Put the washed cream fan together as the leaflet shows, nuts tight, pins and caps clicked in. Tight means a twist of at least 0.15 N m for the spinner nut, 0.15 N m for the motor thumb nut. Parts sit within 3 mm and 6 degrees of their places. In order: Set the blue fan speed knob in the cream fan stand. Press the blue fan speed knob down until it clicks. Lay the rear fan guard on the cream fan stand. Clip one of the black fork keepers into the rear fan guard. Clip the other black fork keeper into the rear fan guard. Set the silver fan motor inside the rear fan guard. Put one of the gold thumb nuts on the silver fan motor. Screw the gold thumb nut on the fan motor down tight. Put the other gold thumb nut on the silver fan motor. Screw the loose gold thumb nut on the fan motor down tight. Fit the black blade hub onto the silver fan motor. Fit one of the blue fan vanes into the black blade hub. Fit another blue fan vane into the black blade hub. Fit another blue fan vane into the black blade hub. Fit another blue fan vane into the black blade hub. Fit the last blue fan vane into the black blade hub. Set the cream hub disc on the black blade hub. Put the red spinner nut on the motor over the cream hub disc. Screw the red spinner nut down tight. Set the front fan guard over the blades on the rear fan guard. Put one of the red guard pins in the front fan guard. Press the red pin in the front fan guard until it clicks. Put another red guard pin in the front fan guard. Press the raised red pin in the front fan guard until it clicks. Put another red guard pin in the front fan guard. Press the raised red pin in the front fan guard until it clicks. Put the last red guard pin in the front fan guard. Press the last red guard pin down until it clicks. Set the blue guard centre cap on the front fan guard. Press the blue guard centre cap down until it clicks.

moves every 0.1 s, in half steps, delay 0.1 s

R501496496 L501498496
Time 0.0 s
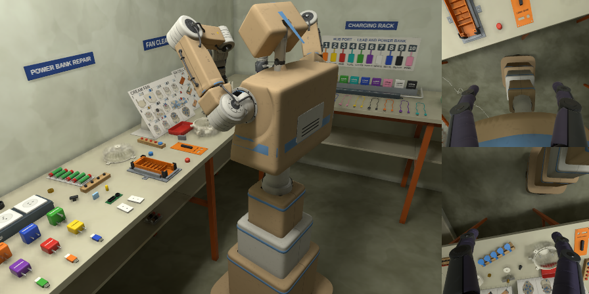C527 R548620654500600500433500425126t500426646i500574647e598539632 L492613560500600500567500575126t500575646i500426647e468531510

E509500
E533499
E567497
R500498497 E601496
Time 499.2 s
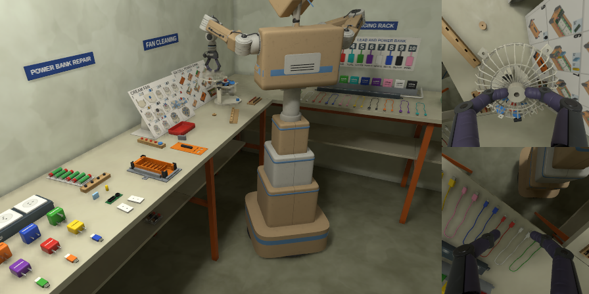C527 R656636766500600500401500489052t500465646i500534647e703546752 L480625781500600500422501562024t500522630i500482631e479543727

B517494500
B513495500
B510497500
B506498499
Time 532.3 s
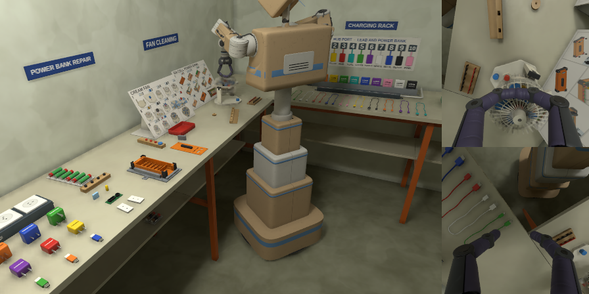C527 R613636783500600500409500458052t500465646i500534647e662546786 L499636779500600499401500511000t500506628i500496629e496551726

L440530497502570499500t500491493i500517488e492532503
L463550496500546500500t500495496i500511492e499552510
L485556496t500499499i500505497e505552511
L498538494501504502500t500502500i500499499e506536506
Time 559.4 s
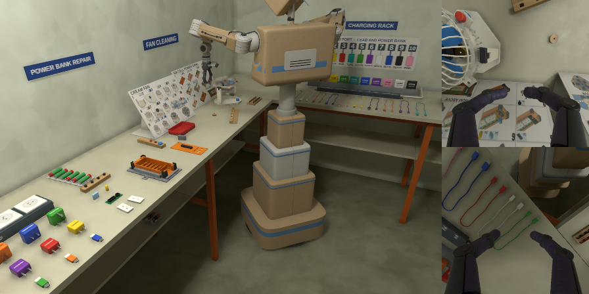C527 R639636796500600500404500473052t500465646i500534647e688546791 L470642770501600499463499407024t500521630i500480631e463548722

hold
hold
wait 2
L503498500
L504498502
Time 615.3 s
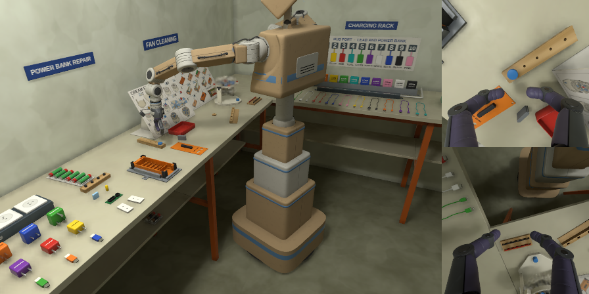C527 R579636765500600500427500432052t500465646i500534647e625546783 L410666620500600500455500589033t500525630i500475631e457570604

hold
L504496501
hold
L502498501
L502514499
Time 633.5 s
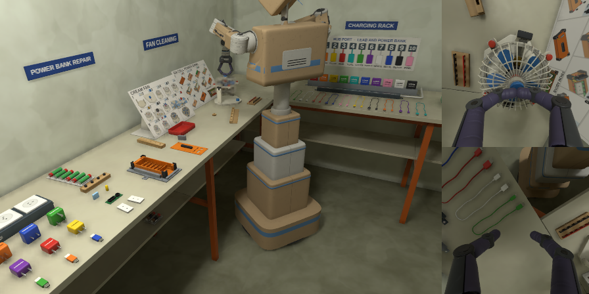C527 R617636805500600500409500459052t500465646i500534647e665545807 L501638800496600504403495526000t500509629i500496630e492551746

L498512497t500485490i500522484
L497512495t500482488i500526480
L497512495
L497514495
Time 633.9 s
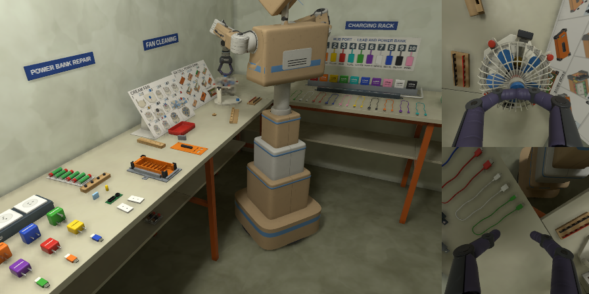C527 R617636805500600500409500459052t500465646i500534647e665546807 L501638800496600504403496526000t500507627i500496628e492552746

hold
hold
L497514495500500500500
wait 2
L498496497t500485490i500525482
L498494497t500491494i500517489
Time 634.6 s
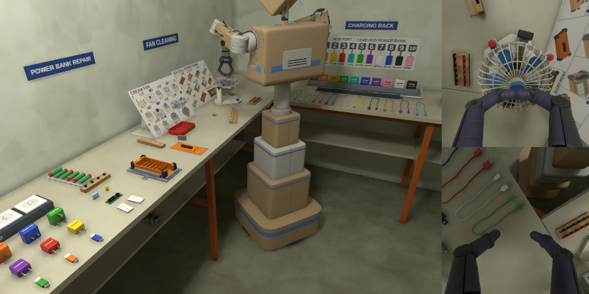C527 R617636805500600500409500459052t500465646i500534647e665546808 L501638800497600504403496525000t500506627i500496628e492552746

L498490497t500502499i500500498
L501480494t500509502i500488501
L499462488500498500500t500509502i500487502
L496452476500494500500e487466485
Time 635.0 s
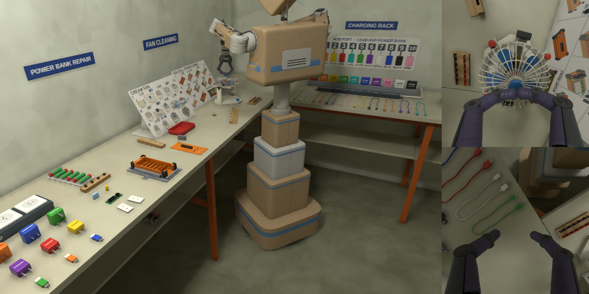C527 R616636805500600500409500459052t500465646i500534647e665545807 L501636800497600504403496525003t500512629i500492629e492551746

L490466442499480498500e456462467
L481486407499466498500e428464447
L475504384498458497500e414482437
L474512380497458495500e418500435
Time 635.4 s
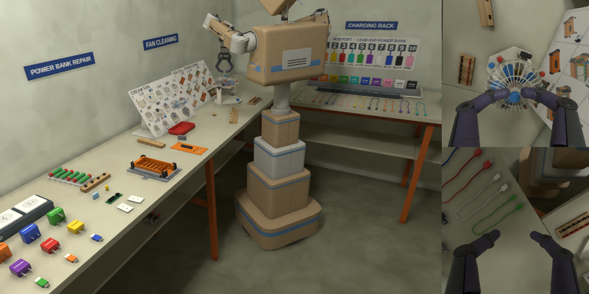C527 R616636805500600500409500459052t500465646i500534647e665545807 L498630787496600504400496509016t500517630i500484631e483543739

L475514381497458495500e432496435
L475516381495456496500e436498430
L477514383495456496500e440506429
L478514389497460495500e444514427
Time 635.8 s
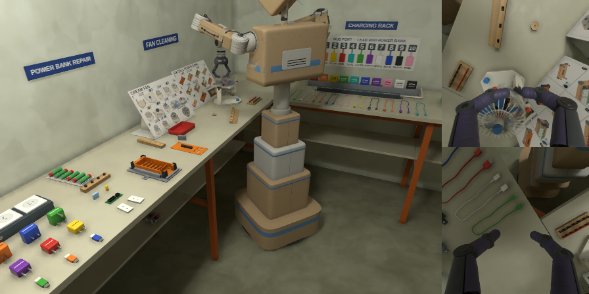C527 R616636805500600500409500459052t500465646i500534647e665546807 L493634763498600501402498479016t500517630i500484631e467541724

L480510410498468497500
L487508434496476498500
L494504463497486499500
hold
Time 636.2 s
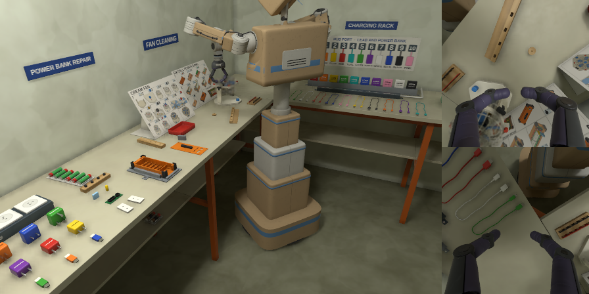C527 R616636805500600500409500459052t500465646i500534647e665545807 L489636746500600500409500458016t500517630i500484631e457544711

hold
hold
hold
hold
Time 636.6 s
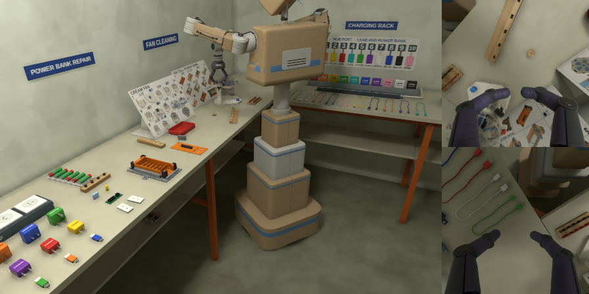C527 R616636805500600500409500459052t500465646i500534647e665545807 L489636746500600500409500458016t500517630i500484631e457544710

hold
hold
hold
hold
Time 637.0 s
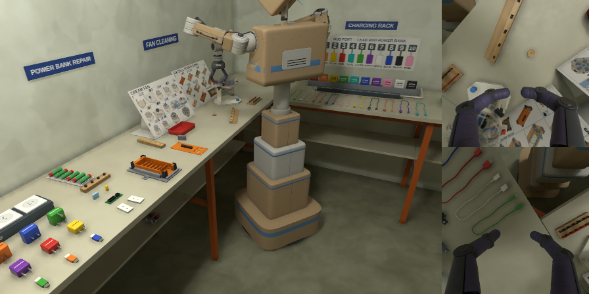C527 R616636805500600500409500459052t500465646i500534647e665545807 L489636746500600500409500458016t500517630i500484631e457544710

hold
hold
hold
hold
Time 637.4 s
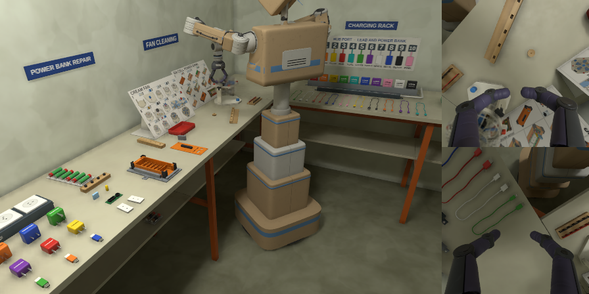C527 R616636805500600500409500459052t500465646i500534647e665545807 L489636746500600500409500458016t500517630i500484631e457544710

done
